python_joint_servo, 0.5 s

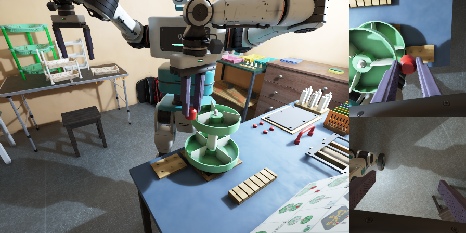R joints 114 -5 66 121 56 98 57, 183 -487 341, 0 0 -100, 0 -100 0, 128. L joints 110 25 -97 98 -72 89 118, 441 75 257, 2 0 -100, 73 -68 1, 34. Torso joints 392. Base. Camera 928 126 517, -85 -18 -50, -21 98 0
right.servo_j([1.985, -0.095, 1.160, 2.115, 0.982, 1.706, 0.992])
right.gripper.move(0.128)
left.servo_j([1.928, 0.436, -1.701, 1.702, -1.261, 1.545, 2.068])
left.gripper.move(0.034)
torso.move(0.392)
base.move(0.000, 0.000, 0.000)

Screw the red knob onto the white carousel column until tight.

left.servo_j([2.032, 0.689, -1.702, 2.010, -1.187, 1.569, 2.485])
left.gripper.move(0.025)
